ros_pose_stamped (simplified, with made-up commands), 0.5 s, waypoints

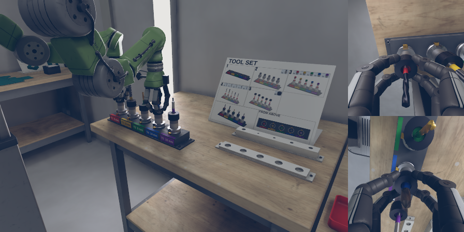R 417 -80 114, 0 0 -100, 97 24 0, 19, tips 19 -17 145, 18 17 145, -18 17 145, -18 -17 145. L 416 166 116, 0 0 -100, -9 -100 0, 19, tips 19 17 145, 18 -18 145, -18 -17 145, -18 17 145. Base. Camera -160 -694 425, 68 63 -38, 67 -75 -4
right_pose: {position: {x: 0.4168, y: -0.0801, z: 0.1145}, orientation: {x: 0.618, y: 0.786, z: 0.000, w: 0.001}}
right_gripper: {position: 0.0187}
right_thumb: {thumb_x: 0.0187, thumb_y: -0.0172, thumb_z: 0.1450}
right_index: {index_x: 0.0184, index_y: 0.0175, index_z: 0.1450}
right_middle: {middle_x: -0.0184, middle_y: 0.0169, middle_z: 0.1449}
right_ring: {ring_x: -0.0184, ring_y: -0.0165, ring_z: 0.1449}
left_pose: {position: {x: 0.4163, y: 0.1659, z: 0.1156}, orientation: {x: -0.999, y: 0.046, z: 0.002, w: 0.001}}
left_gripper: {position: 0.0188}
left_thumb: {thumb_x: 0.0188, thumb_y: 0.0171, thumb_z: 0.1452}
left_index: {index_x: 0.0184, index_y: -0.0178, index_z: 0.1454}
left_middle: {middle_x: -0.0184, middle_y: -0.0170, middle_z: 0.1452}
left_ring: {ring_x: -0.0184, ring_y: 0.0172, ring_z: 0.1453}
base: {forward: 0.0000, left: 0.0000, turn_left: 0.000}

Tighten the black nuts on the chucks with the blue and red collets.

right_pose: {position: {x: 0.4168, y: -0.0797, z: 0.1170}, orientation: {x: 0.758, y: 0.652, z: 0.001, w: 0.000}}
right_gripper: {position: 0.0222}
right_thumb: {thumb_x: 0.0190, thumb_y: -0.0195, thumb_z: 0.1448}
right_index: {index_x: 0.0184, index_y: 0.0198, index_z: 0.1451}
right_middle: {middle_x: -0.0184, middle_y: 0.0192, middle_z: 0.1449}
right_ring: {ring_x: -0.0184, ring_y: -0.0178, ring_z: 0.1451}
left_pose: {position: {x: 0.4157, y: 0.1660, z: 0.1178}, orientation: {x: -0.970, y: 0.241, z: 0.001, w: 0.000}}
left_gripper: {position: 0.0220}
left_thumb: {thumb_x: 0.0187, thumb_y: 0.0185, thumb_z: 0.1452}
left_index: {index_x: 0.0184, index_y: -0.0190, index_z: 0.1454}
left_middle: {middle_x: -0.0184, middle_y: -0.0184, middle_z: 0.1452}
left_ring: {ring_x: -0.0184, ring_y: 0.0184, ring_z: 0.1454}
base: {forward: 0.0000, left: 0.0001, turn_left: 0.000}
